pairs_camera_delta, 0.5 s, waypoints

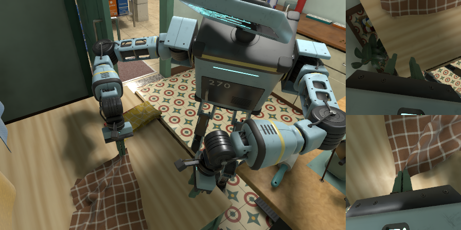R -211 154 936, 7 89 45, -92 24 -32, 2. L 62 232 715, -27 70 66, 3 -68 74, 34. Base. Camera 974, 4 -74 -68

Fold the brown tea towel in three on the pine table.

R: position x=+49 y=-40 z=+46 rotation rx=+4.4 ry=-2.9 rz=-0.4 grip=-2 | L: position x=-37 y=-13 z=+14 rotation rx=-0.6 ry=+5.3 rz=+7.0 grip=-1 | base forward=+0 left=+0 turn_left=+0.0
